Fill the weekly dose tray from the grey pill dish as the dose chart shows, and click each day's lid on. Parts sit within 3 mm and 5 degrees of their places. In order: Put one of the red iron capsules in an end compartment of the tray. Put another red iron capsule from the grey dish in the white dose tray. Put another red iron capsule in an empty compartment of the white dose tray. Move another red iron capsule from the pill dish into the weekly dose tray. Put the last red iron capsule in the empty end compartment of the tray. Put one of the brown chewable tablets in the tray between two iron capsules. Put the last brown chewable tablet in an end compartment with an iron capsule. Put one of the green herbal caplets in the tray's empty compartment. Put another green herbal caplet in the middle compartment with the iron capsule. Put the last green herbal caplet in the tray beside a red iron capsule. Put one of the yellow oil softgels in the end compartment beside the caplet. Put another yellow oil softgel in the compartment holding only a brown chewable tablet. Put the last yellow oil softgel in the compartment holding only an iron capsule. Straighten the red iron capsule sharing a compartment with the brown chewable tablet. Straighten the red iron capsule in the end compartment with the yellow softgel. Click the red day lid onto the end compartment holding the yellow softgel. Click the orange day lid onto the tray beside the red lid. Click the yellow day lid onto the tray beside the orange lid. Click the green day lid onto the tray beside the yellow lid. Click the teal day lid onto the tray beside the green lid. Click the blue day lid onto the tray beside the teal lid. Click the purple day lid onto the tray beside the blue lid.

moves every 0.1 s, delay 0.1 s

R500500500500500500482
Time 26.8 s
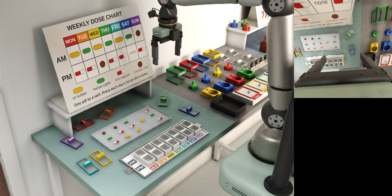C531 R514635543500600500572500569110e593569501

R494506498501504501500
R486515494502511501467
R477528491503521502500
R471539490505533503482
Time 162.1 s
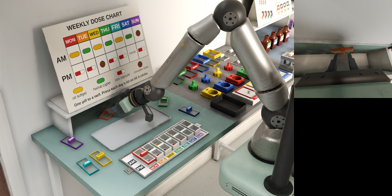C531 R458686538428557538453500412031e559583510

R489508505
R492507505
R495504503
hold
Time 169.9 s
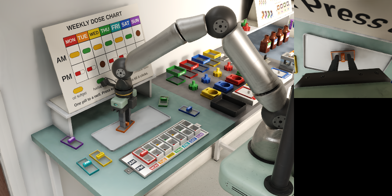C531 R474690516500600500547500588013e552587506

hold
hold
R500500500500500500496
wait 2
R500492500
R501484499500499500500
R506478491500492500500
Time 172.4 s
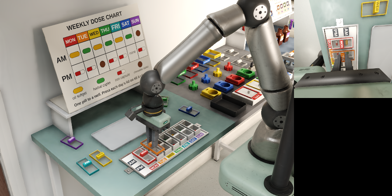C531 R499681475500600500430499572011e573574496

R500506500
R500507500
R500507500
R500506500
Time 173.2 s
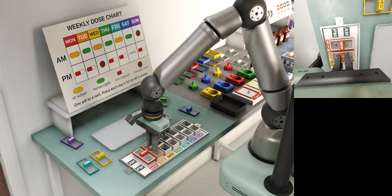C531 R499686475500600500430500572011e570575496

R500500500500500500510
R500500500500500500506
hold
hold
hold
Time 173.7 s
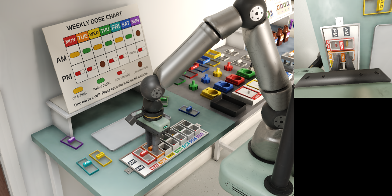C531 R499686475500600500430500572017e570575496

R500503500
R500507500
R500508500
R500511500
R500513500
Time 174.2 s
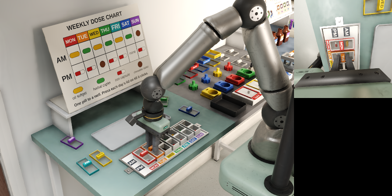C531 R499686475499600500430499572017e570575496

R500515500
R500515500
hold
hold
R500498500
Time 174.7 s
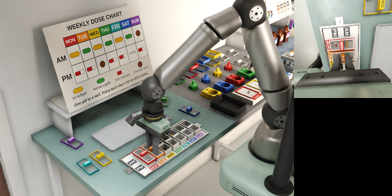C531 R499686474499600500430499572017e570575496

R498482500
R489473499
R479477498500500500509
R465486497
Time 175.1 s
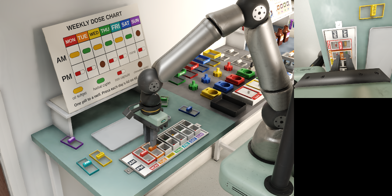C531 R496679474500600500430499572017e572575496

R455490496
R450495495
R450498495
R451502495
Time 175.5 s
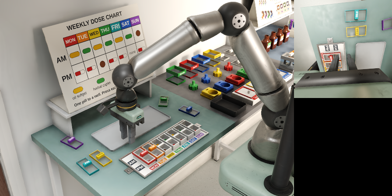C531 R476675472500600500430500572026e559581497

R452506495
R460512496
R472515497
R485515499
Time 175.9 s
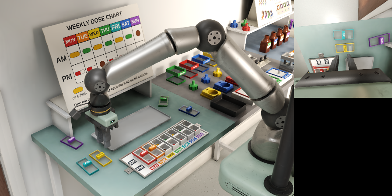C531 R456679471501600501431500572026e540596495

R495514500
R500508500
hold
hold
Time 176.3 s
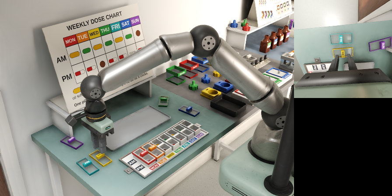C531 R455683470500600501430500572026e538598495

hold
R500510501
R499519500
R499518500
R500511500
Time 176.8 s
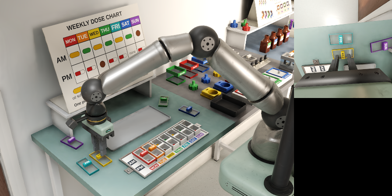C531 R455688471500600501430500572026e537600495

R500506500
R500503500
R500501500
R500500500499500500481
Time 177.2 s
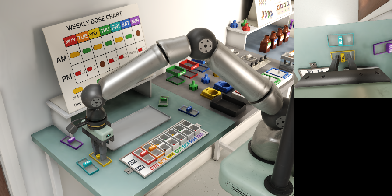C531 R455690471500600501430500572026e536600495

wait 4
R500500500500500500496
hold
hold
R500493500
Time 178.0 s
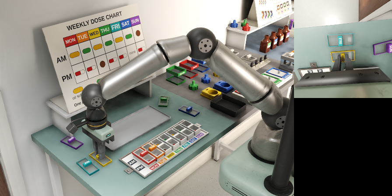C531 R455690471500600500430500572011e536600495

R502484500
R511477502
R523475505
R538477509
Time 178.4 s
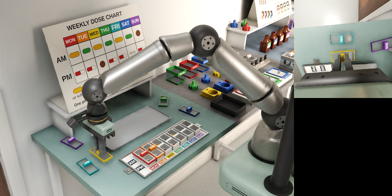C531 R457685471500600500431500572011e539597495

R551481511
R557486512
R559490513
R559495513
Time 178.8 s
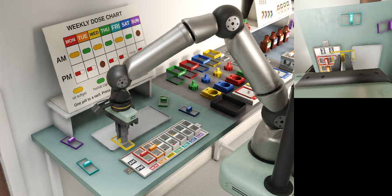C531 R480676476499600500431500572011e563579498

R558499512
R548506510
R536512508
R519515504
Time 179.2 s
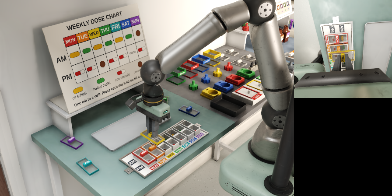C531 R503677481499600500431500572011e580572497

R506513501
R500508500
hold
hold
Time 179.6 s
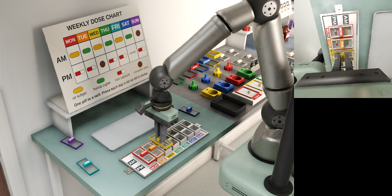C531 R506681481500600500430500572011e580572497

hold
R500503500
R500506500
R500507500
R500507500
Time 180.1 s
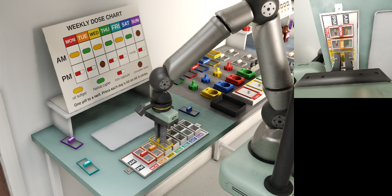C531 R506683481500600500430500572011e578572497

R500506500
R500505500
R500503500
hold
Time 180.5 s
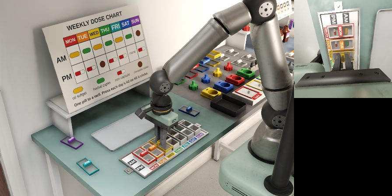C531 R506685481500600500430500572011e577573497

hold
R500500500500500500510
R500500500500500500506
hold
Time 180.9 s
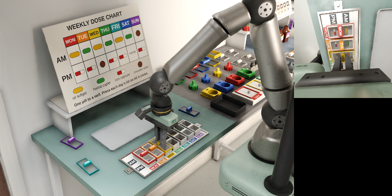C531 R506685481500600500430500572021e577573497

hold
hold
R500503500
R500507500
R500508500
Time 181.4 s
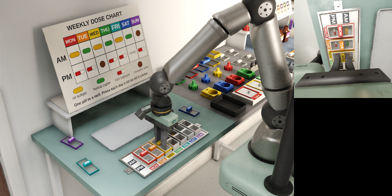C531 R506686481500600500430500572017e577573497

R500510500
R500512500
R500515500
R500515500
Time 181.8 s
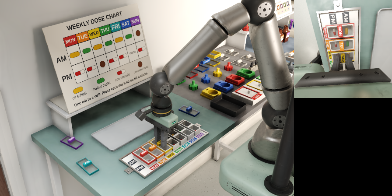C531 R506686481500600500431500572017e576573498

hold
hold
R500498500
R500482502
R502474514499503501500
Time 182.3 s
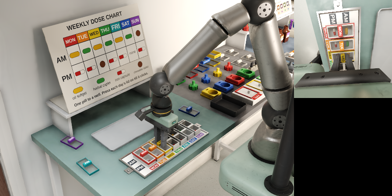C531 R506685481500600500430500572017e578572497

R503478529499508502509
R504486545498513503500
R506490555497517504500
R507493560497519505500
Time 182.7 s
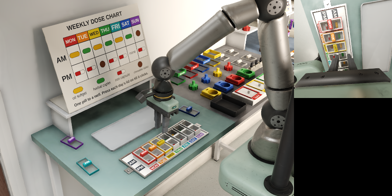C531 R508676496496600498442500581026e588570498

R506496560497521505500
R506498560498522506500
R506500560498522506500
R506500560499522506500
